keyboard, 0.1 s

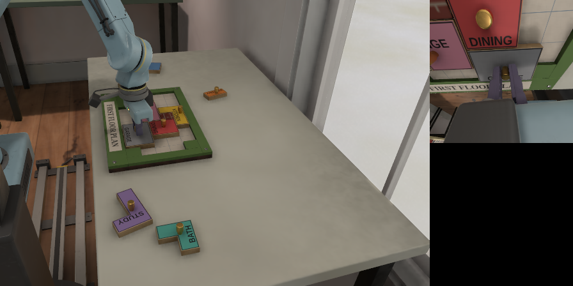R -178 496 783, 1 100 -1, 45 -1 -89, 12. Base. Camera 537, 2 57 82, 100 -4 0

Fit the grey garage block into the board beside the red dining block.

> z14
